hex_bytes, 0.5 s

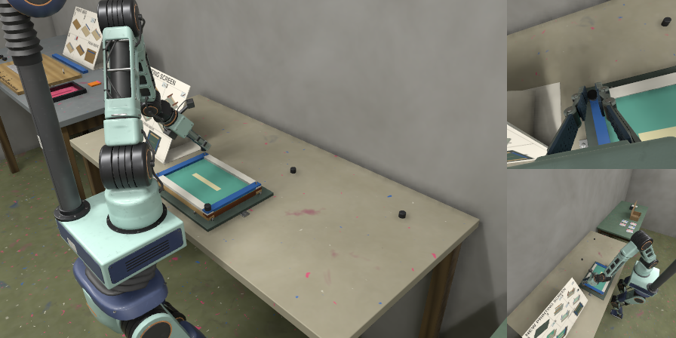R -210 791 1477, 47 77 44, 67 1 -74, 19. Base. Camera 879, -2 52 85, 100 4 0

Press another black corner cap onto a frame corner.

7B97FF8517F080B7F3FFD800800800
